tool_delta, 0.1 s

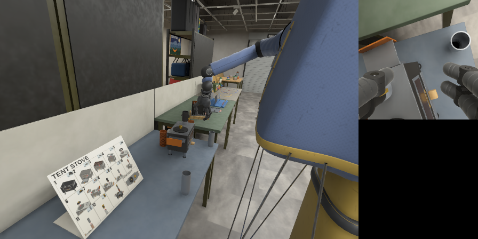R 196 434 1331, -4 94 34, 74 25 -62, 71, tips 0 -47 176, 15 46 178, -15 46 178. Base. Camera 721, 2 34 94, 100 -5 0

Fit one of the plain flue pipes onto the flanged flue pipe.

R511529512512506470501t500500500i500500500m500500500 B500500500
